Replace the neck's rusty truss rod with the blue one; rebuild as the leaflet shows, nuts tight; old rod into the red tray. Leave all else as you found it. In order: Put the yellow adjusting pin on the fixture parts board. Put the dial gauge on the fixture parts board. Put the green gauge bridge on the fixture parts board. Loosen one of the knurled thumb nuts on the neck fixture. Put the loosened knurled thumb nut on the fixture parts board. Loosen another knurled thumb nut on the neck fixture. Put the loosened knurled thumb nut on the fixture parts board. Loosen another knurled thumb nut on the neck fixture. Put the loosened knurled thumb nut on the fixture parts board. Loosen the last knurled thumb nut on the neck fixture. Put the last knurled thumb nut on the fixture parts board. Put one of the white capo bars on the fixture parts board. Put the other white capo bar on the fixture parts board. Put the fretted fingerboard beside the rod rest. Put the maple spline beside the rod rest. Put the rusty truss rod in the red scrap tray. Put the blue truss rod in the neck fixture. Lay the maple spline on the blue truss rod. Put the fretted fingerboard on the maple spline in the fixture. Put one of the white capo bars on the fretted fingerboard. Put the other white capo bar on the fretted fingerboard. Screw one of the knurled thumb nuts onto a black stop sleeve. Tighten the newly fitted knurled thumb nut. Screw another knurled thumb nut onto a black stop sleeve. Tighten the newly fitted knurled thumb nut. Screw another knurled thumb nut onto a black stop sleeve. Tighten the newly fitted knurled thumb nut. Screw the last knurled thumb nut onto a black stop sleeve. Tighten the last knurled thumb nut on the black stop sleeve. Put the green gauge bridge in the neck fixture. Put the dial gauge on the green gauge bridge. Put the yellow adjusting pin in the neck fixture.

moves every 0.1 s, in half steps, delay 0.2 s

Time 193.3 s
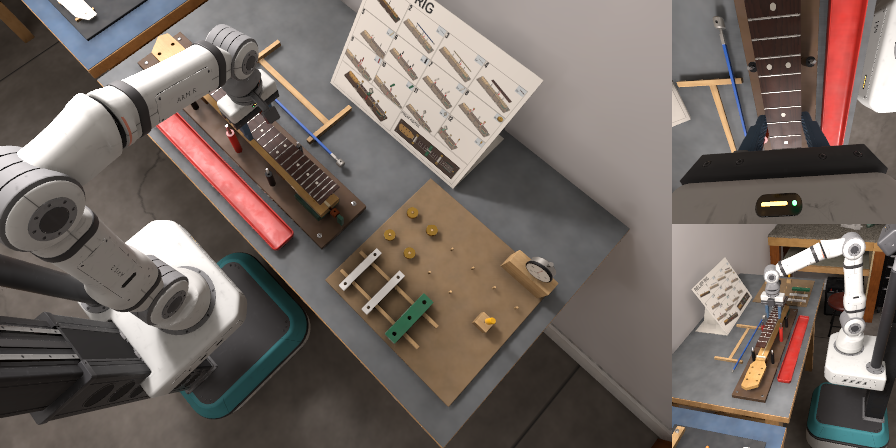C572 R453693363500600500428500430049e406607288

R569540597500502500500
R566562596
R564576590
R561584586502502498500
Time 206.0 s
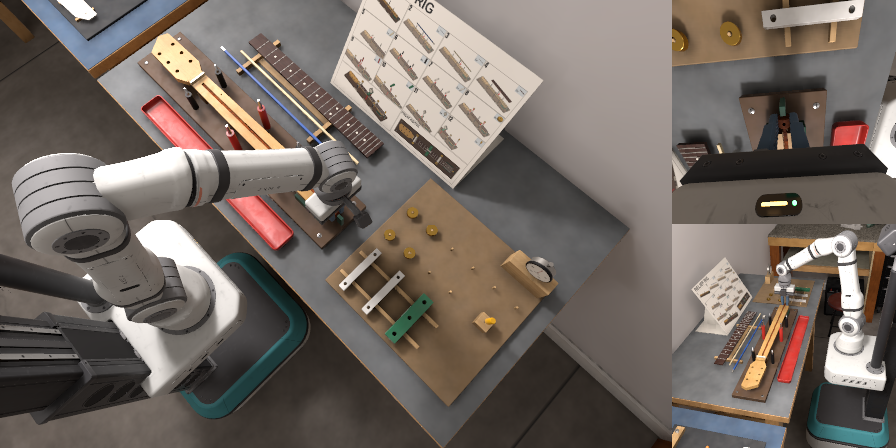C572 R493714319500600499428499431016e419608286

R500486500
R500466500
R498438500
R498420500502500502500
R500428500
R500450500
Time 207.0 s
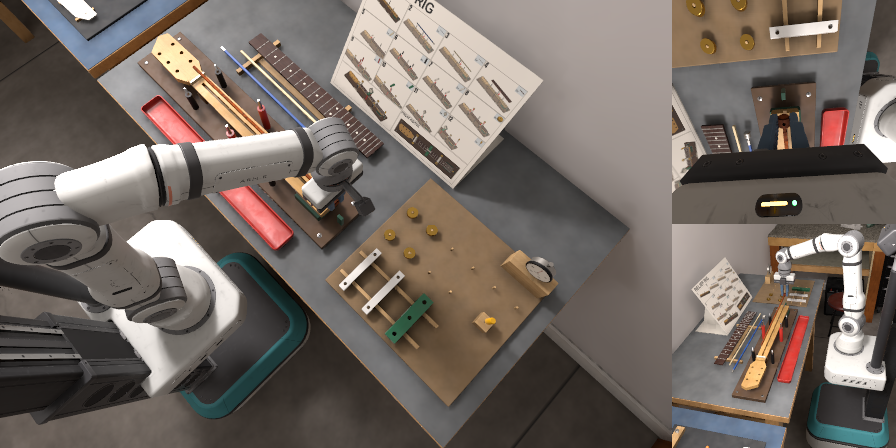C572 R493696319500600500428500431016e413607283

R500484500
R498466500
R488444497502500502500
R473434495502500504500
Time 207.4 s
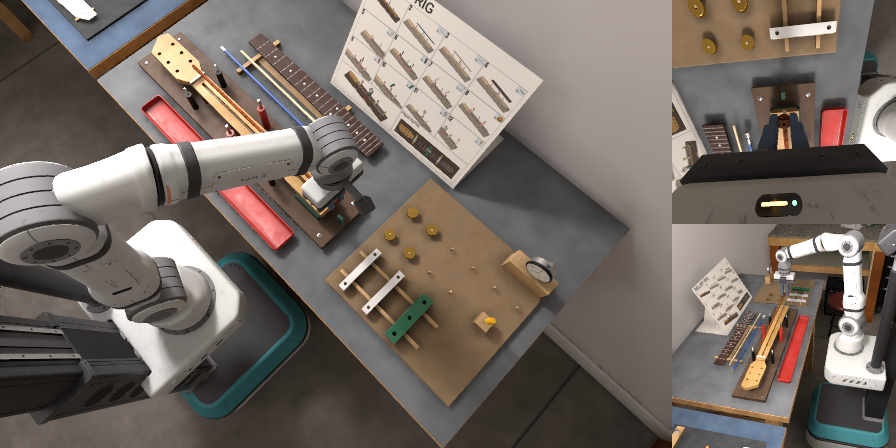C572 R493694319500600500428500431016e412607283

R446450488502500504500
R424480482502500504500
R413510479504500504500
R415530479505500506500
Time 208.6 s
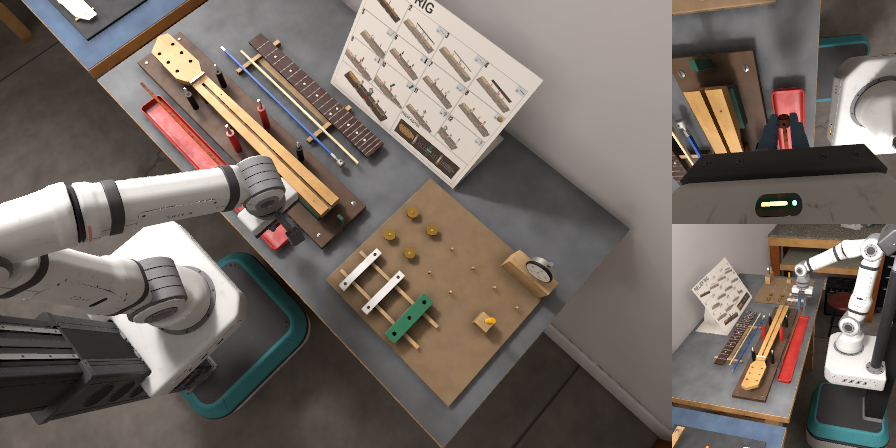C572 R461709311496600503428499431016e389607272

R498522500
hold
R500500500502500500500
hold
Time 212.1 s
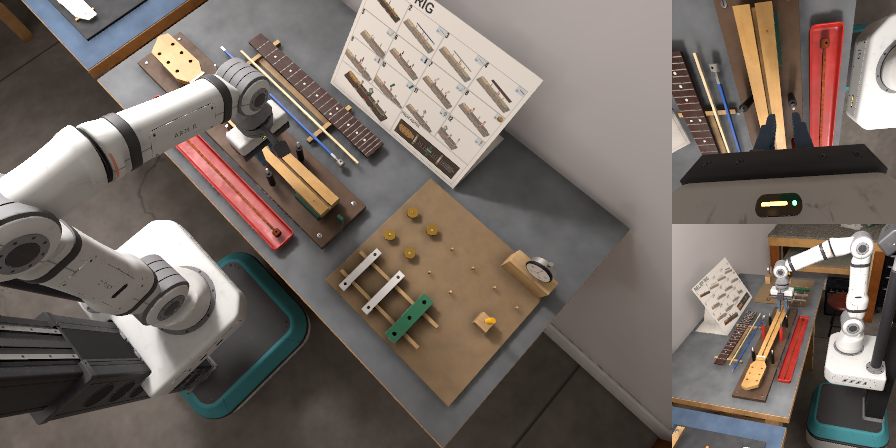C572 R458695348500600498427499432023e402606281

R495484627
R496498611
R496520595
R498556579
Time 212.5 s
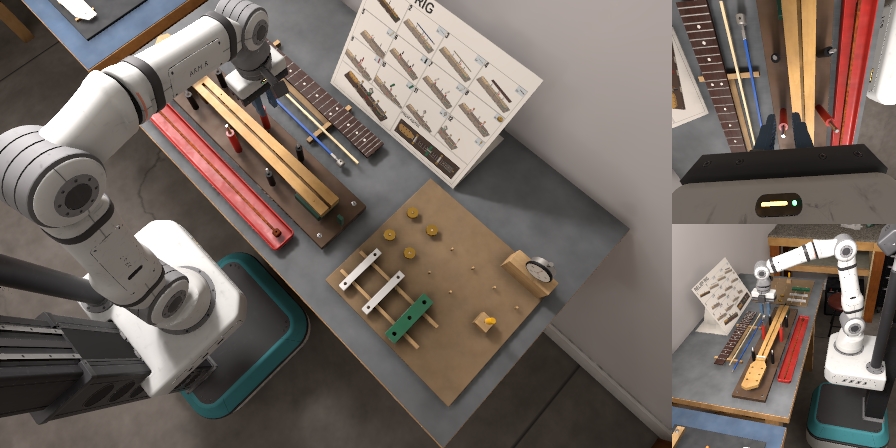C572 R457690374500600498426499432023e411609297

R499588570
R498604559502502500500
R499600544
R499576524
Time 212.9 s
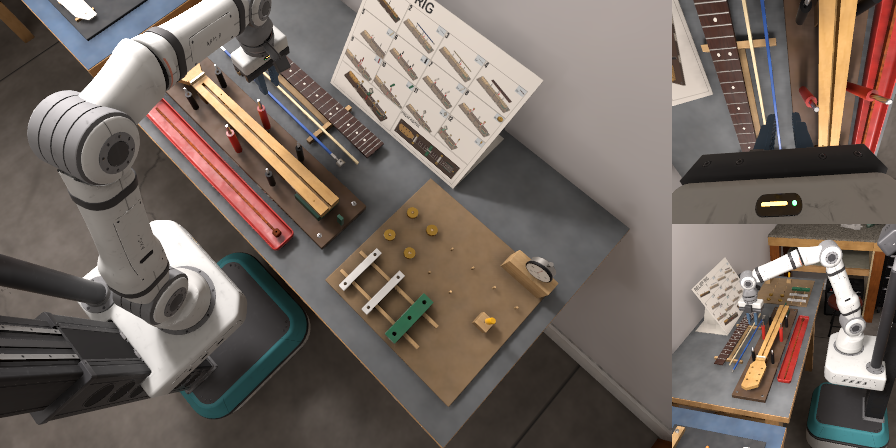C572 R456700392500600498427499432023e417614313

R499550512
R498524504
R500508500
hold
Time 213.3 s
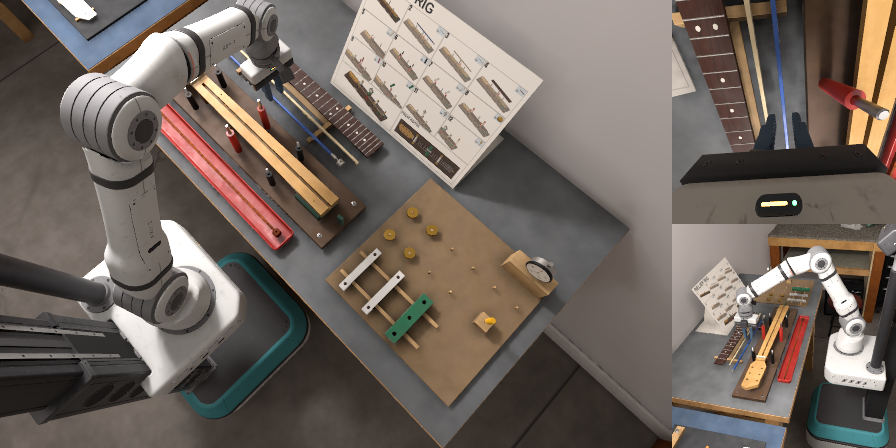C572 R456716398500600499426499433023e420619322

hold
R500506500
R500514500
R500518500
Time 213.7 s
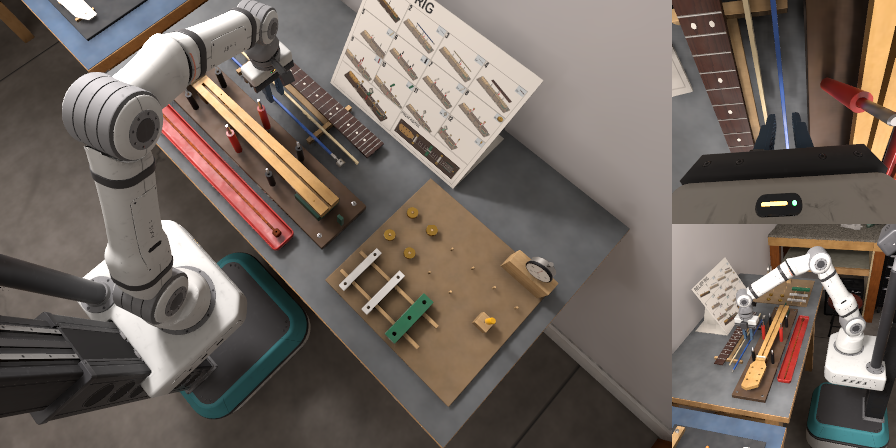C572 R456717398500600499426499433023e420619322

R500516500
R500512498
R500508500
hold
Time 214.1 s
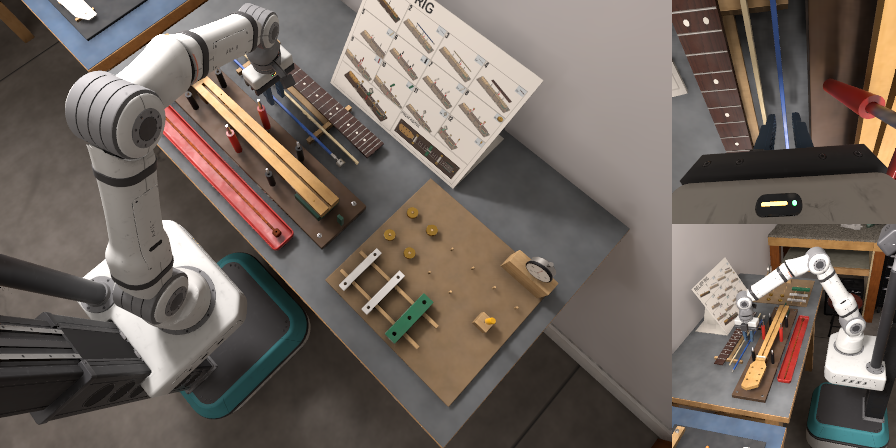C572 R456720398500600499426499433023e421620323

hold
R500500498500500500477
hold
hold
hold
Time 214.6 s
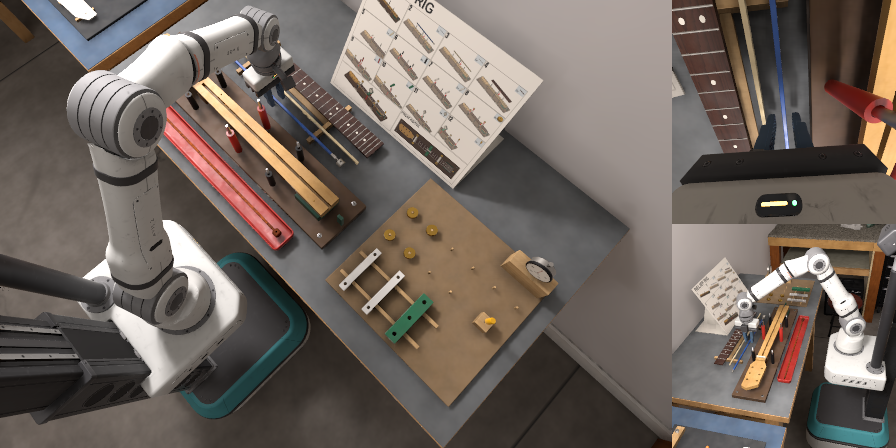C572 R456721398500600499426499433023e421620323

hold
hold
hold
hold
hold
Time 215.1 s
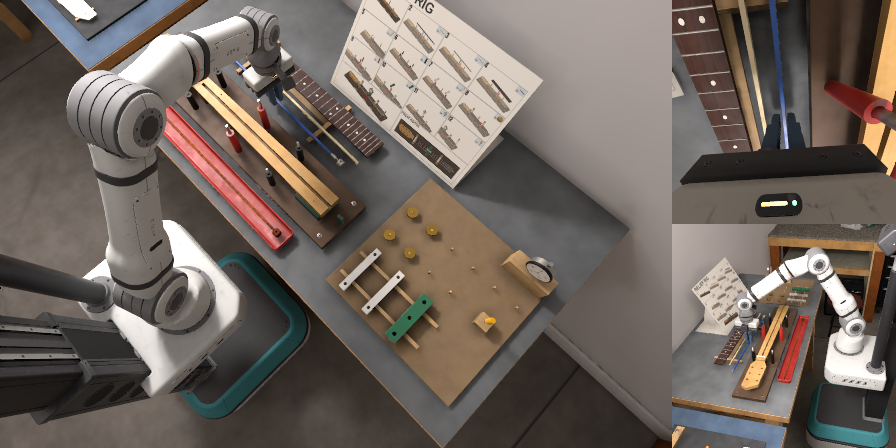C572 R456721398500600499426499433006e421620323

hold
R500486500
R498468496
R497438486
R495412470500498500500
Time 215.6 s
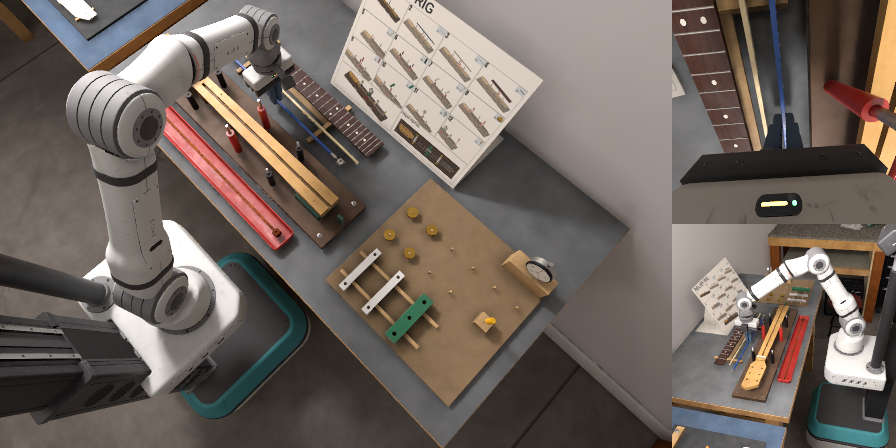C572 R456720398500600499426499433005e421620323

R495394454
R494390440
R490406427500498502500
R489430417
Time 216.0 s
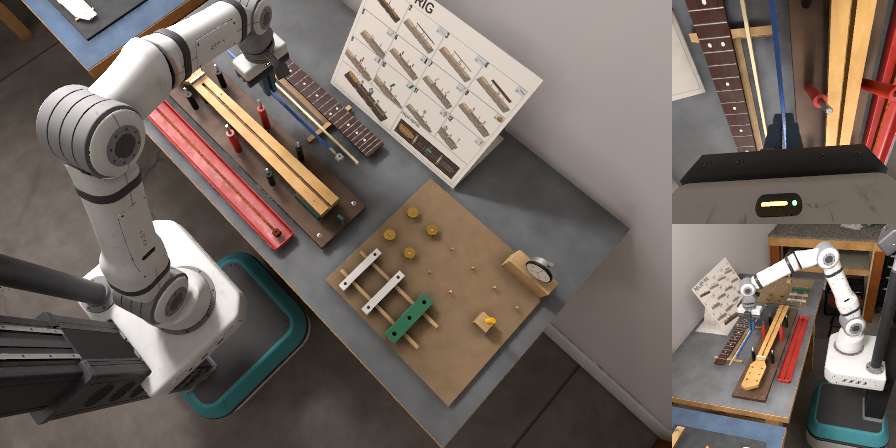C572 R455702391500600500427500432005e417615314

R488478407500498502500
R488524405500498500500
R489562419500498500500
R491576439
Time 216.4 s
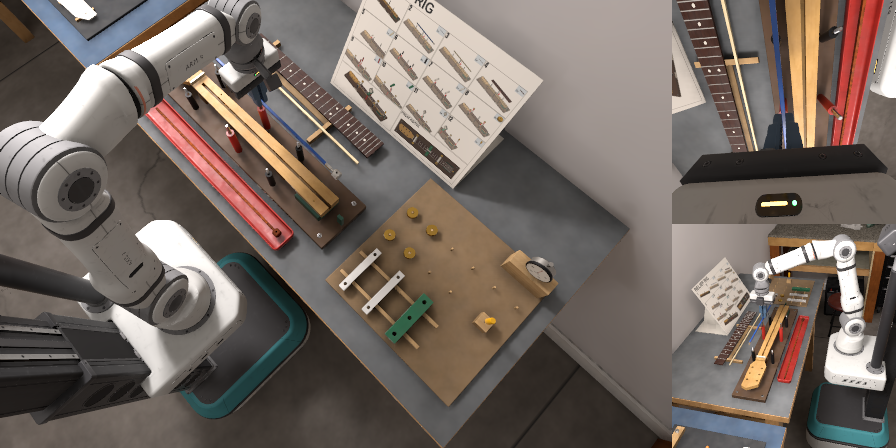C572 R453691374499600501427499431005e410609297

R496566466
R498544484
R499520494
hold
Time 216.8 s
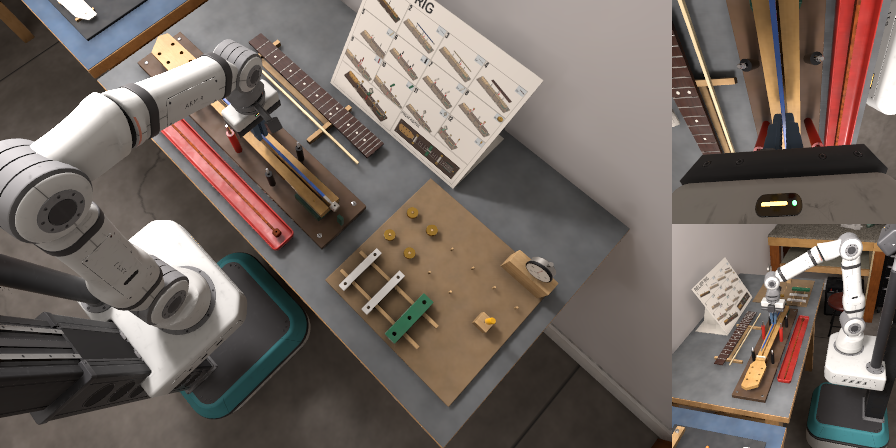C572 R451705363498600501428499431005e408607290

R500500500
hold
hold
R500504500
R500508500
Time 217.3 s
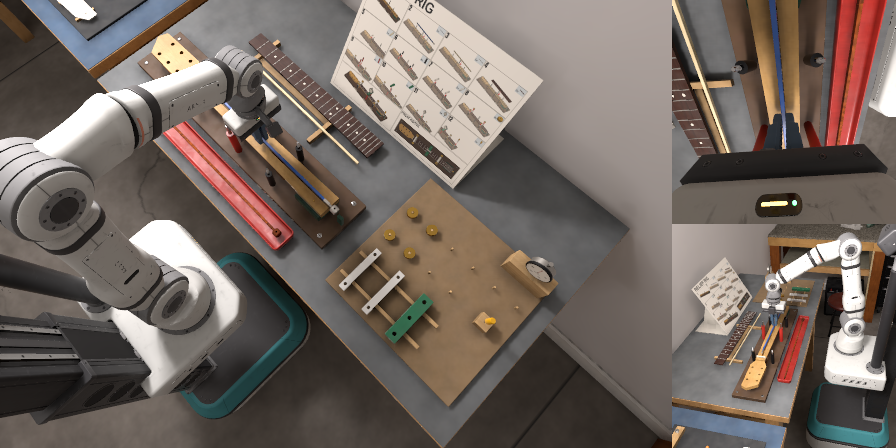C572 R451707363499600501428500431005e408607291

R500512500
R500510500
R500508498
R502506498498500498500
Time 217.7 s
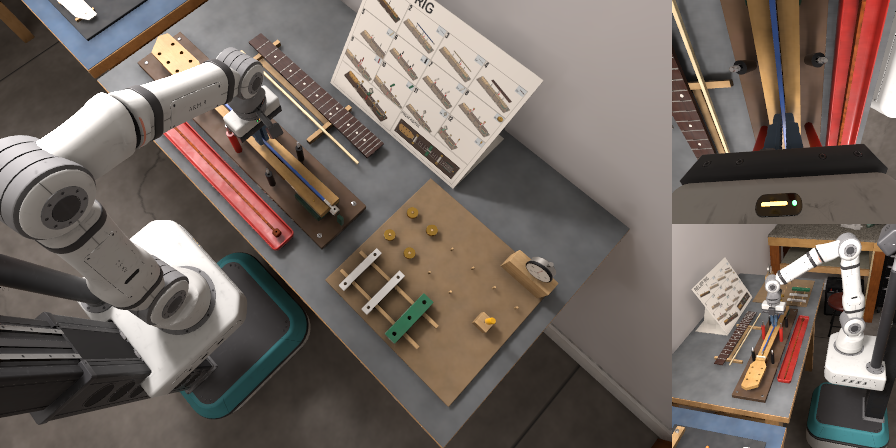C572 R451708363499600501428500431005e408607291

R502506498
R500504500498500498500
R500502500
hold
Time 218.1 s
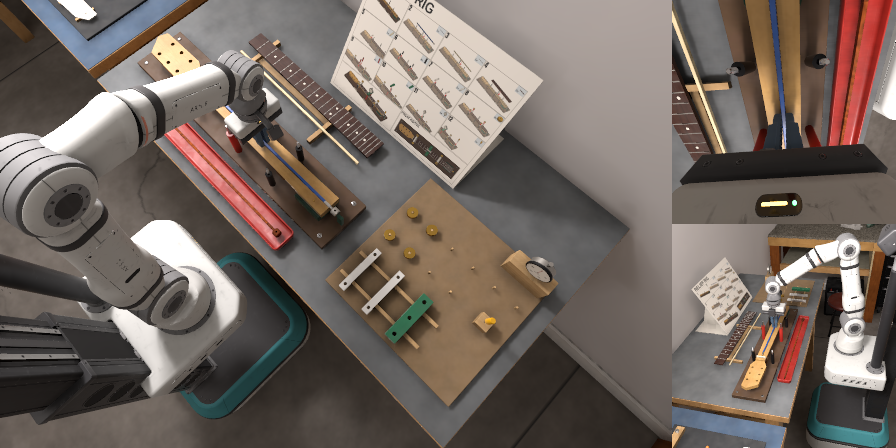C572 R452710362499600500428499431005e409608292

hold
hold
R500500500500500500512
R500498500
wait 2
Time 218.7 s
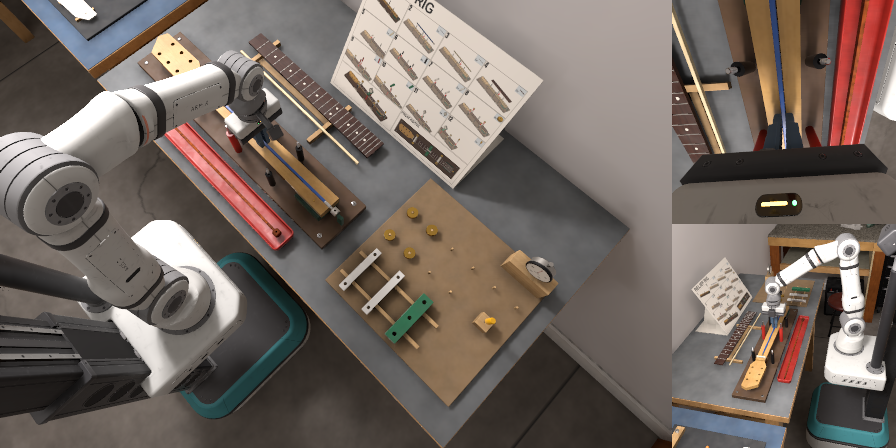C572 R452710362500600499428499431005e409608293

hold
hold
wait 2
R502482504
R507466513
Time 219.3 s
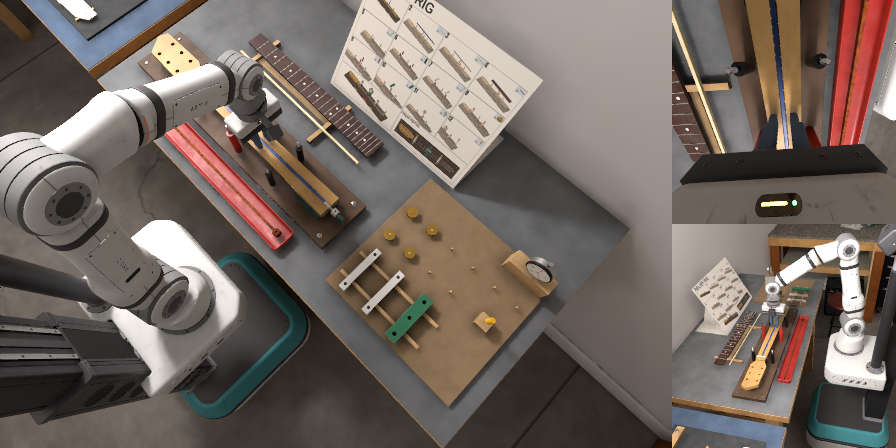C572 R452710362500600499428499431017e409608292

R523450546
R543452580500502500504
R558478609
R562514614500504500500
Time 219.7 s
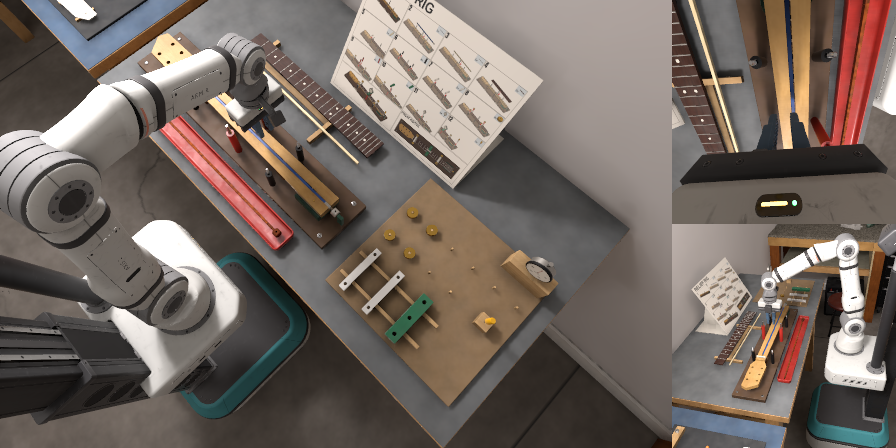C572 R455703368500600500428500431017e410608294

R555556603
R545580584
R528576551
R513554527
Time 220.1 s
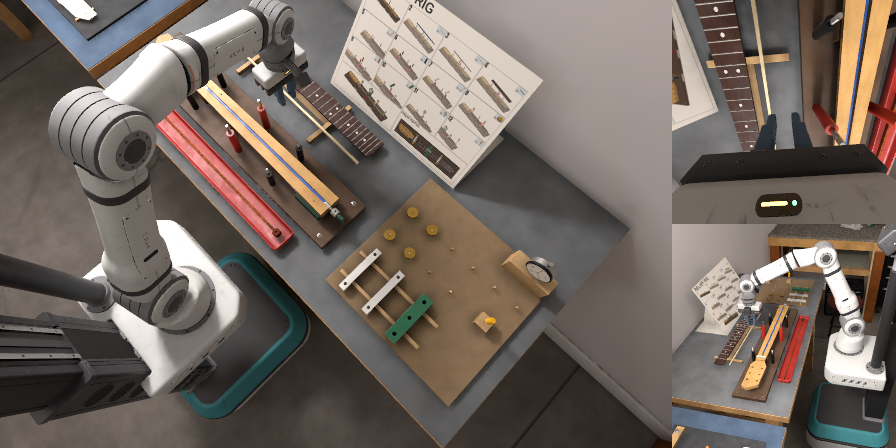C572 R466708390499600499426499432021e421615313

R503526508
hold
R500502500
hold
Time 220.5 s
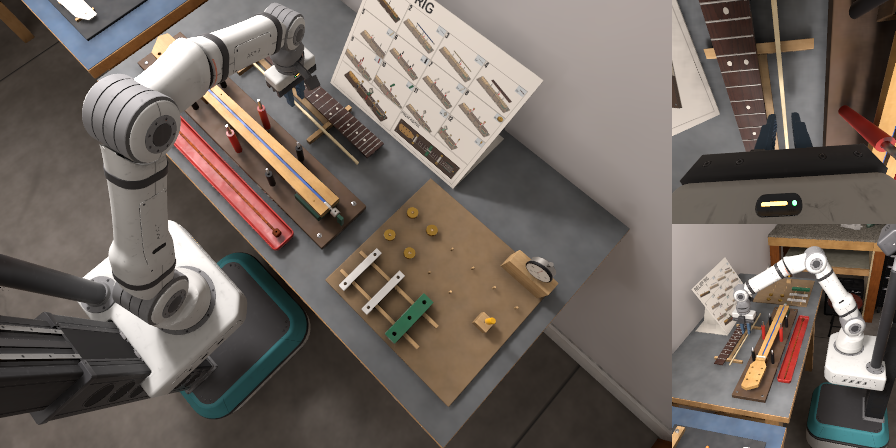C572 R469717395500600499426499432021e426621322

R500502500
R500506498
R500512498
R500514500
R500514502
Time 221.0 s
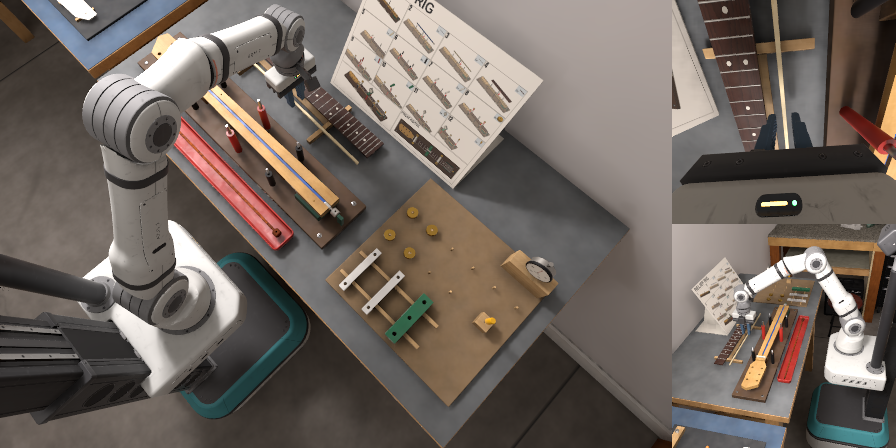C572 R469718395500600500426500432021e426621322

R498512500
R498508500
hold
R500500500
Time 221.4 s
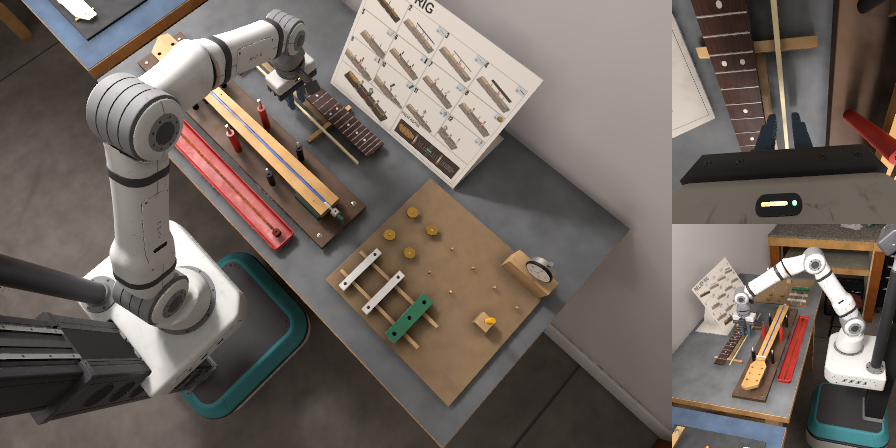C572 R469721395500600499426499432021e427621323

R500500500500500500479
hold
R500500500
hold
hold
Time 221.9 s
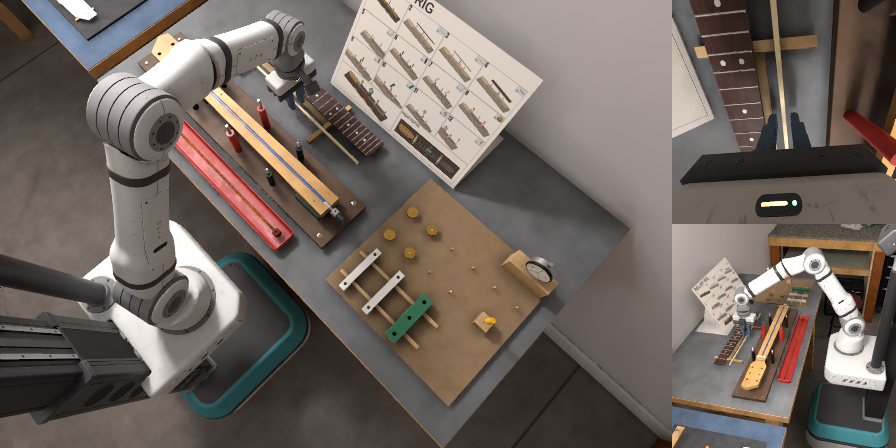C572 R469721395500600499426499432014e427621323

hold
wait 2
R500486498
R497468494
R488438477
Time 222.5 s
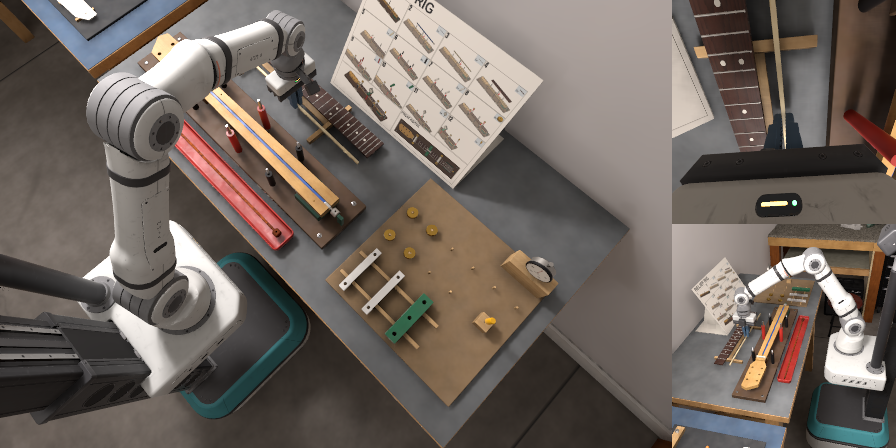C572 R469721395500600499426499432005e427621323

R477416458
R467400439498500498500
R462400428496498498500
R455408416496498498500
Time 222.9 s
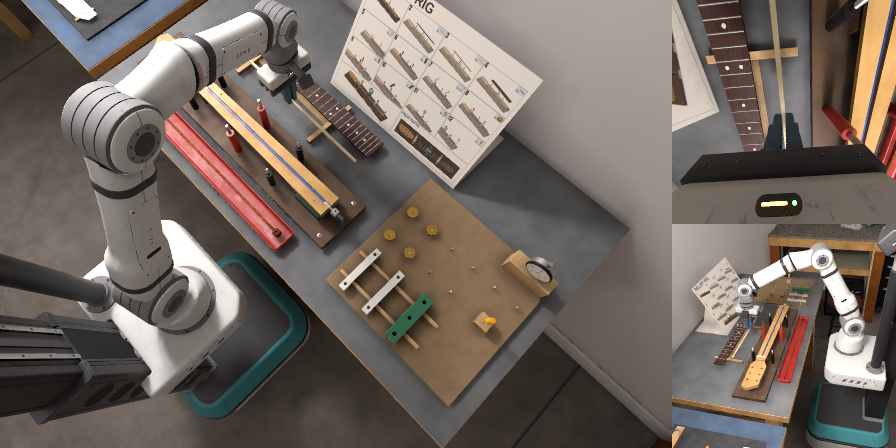C572 R466708390500600500426500432005e423617316

R452424409496498498500
R453464413496498498500
R458506424
R472552449
